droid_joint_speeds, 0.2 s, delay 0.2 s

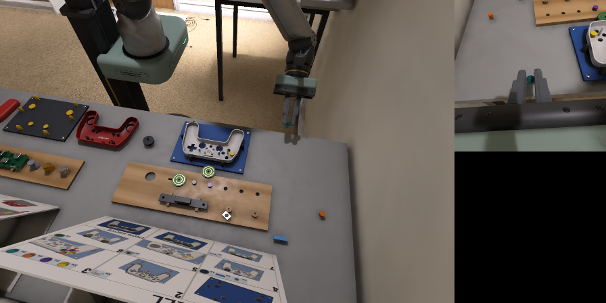R joints 24 48 22 101 -85 70 -37, 564 -246 64, 0 -82 -57, -100 0 0, 11. Torso joints 443. Base. Camera 489 -742 615, -11 54 -83, 98 20 0

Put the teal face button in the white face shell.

[0.02, 0.06, -0.04, -0.27, 0.47, 0.33, -0.02, 0.94, 0.000, 0.000, 0.000, 0.00]
